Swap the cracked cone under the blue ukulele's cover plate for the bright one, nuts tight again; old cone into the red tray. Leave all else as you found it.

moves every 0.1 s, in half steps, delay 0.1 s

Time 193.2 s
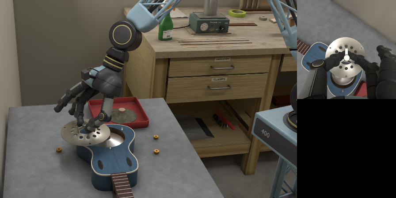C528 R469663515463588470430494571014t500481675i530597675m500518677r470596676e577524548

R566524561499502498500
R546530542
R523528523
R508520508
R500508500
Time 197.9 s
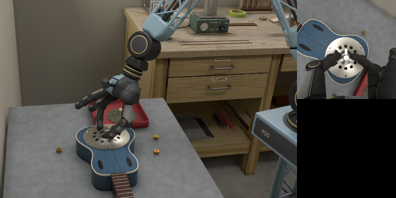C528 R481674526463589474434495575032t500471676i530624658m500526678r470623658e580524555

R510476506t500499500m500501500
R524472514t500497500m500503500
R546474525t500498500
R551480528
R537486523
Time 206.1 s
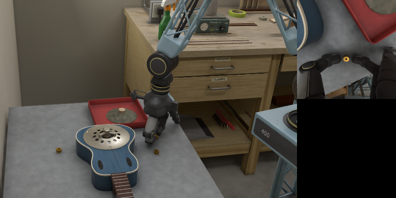C528 R522696549500600500542500591027t500473658i530616664m500524660r470625657e571523529

hold
Ri500506494
Ri500505495
hold
hold
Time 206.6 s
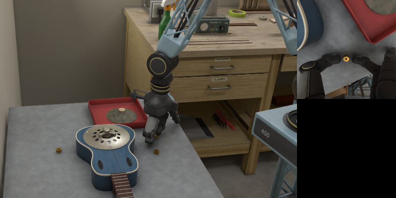C528 R522695549500600500542500591027t500473658i530620661m500524660r470625657e571523529

R502496499
R499492498
R499486498i500505496
R500482500
R501482502
R500486500i500504496
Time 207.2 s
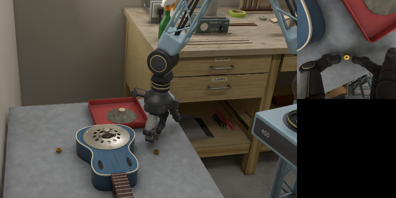C528 R522693549500600500542501591027t500473658i530621660m500524660r470625657e573522528

R500494500
hold
hold
R499498498i500504496
R497496497
R498500499
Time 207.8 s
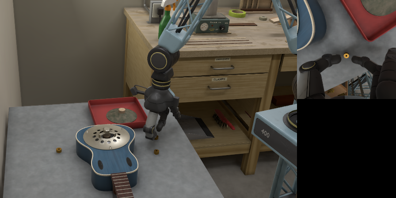C528 R522691549500600500542501591027t500473658i530622660m500524660r470625657e574521527

R500506500
R500510500
R500508500
hold
hold
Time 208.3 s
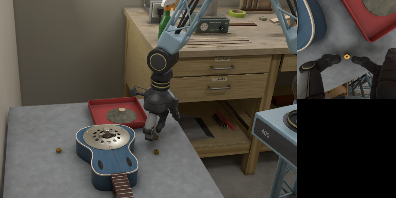C528 R521692549500600500542501591027t500473658i530622660m500524660r470625657e573521527

hold
hold
R501504502
R501508502
R501510502
R500510500
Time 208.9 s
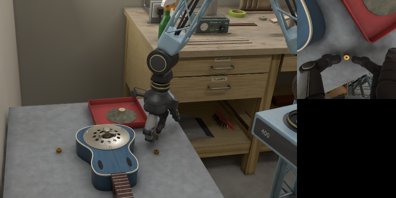C528 R522693549500600500542501591027t500473658i530622660m500524660r470625657e572522528

R500510500
R500510500
R500508500
R500506500
R500504500
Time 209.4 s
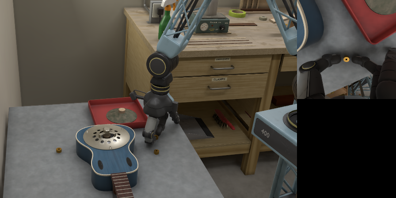C528 R522696549500600500542501591027t500473658i530622660m500524660r470625657e570523528

R500504500
R500504500
R500500500i500502498
Ri500503497
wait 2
Ri500504496
Ri500505495
Rt500501499m500499500
R502500499t500505499i500504497m500496500
R504500501t500505500i500503497m500495500
R504500501
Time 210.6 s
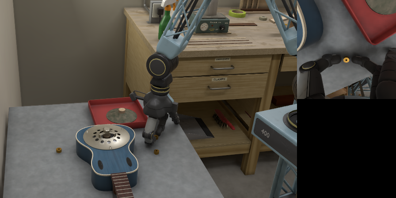C528 R522696549500600500542500591025t500474658i530623659m500523660r470625657e570523529

R502502499t500503500m500495500
Rt500503500m500495500
Rt500503500
R500502500t500503500
Rt500500499i500499501r500499501
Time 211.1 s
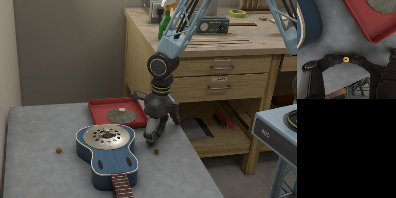C528 R522696549500600500542501591014t500479658i530625657m500516660r470625657e570523529

Rt500500499i500494505m500497499r500496504
Ri500493506r500493506
Rt500502499i500492506m500497499r500493506
R499498498i500492506
R499492498500500500500i500492506r500495504
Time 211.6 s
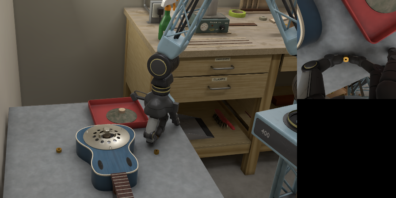C528 R522696549500600500542500591013t500479657i530619661m500515659r470620661e570523528

R498478499i500493505m500497499
R495462497498494501500i500494505
R477442491498470501500i500495504
R456426482500442500500
R440428476500422500500
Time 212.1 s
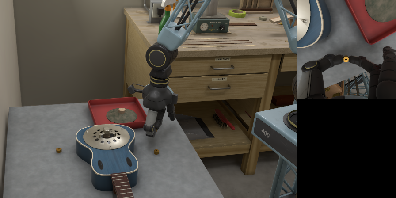C528 R519687548500600500529500596012t500480657i530610668m500515660r470613667e576520526

R433438472500414500500
R429454473500410500500
R429464473500410500500
R431480473500412500500
R433492474500414500500e468520527
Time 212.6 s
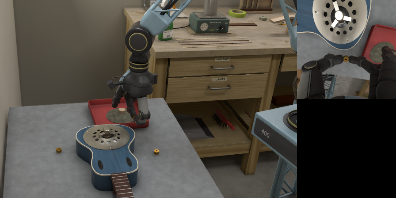C528 R501673541500600500453500588012t500480657i530609669m500515660r470613667e579518528

R449512480500434500500
R468526490498460501500
R488530495498482501500
R495520497
R499510498
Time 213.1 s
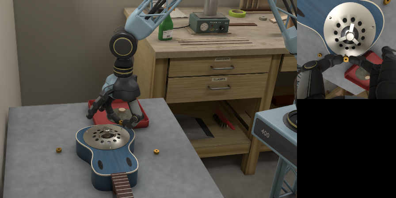C528 R492678538501600500421501561012t500480657i530609669m500515660r470613667e571523533

hold
hold
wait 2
R502500501
R502502501
R503504503
